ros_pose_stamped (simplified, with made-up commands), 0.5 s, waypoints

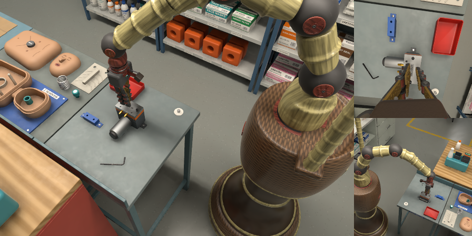R 674 123 129, 0 -1 -100, -2 -100 1, 16. Base. Camera 198 716 1017, 23 -54 -81, -92 -39 -1
pose: {position: {x: 0.6741, y: 0.1229, z: 0.1292}, orientation: {x: 1.000, y: -0.009, z: 0.001, w: 0.003}}
gripper: {position: 0.0158}
base: {forward: 0.0000, left: 0.0000, turn_left: 0.000}

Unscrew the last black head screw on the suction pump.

pose: {position: {x: 0.6940, y: 0.1180, z: 0.1287}, orientation: {x: 0.857, y: -0.515, z: -0.001, w: 0.001}}
base: {forward: -0.0001, left: 0.0000, turn_left: 0.000}
